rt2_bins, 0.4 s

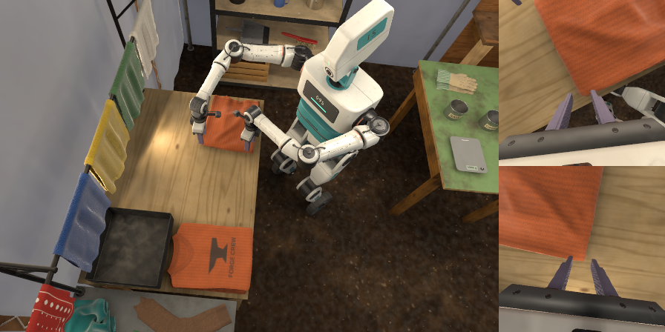R 570 -303 876, 0 0 -100, 69 73 0, 45. L 402 -134 879, 0 0 -100, -89 -47 0, 44. Base. Camera 972 498 2304, -31 -33 -89, -80 60 6

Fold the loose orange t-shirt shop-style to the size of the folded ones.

0 127 128 125 128 128 122 165 129 129 124 128 128 164 166 128 128 128
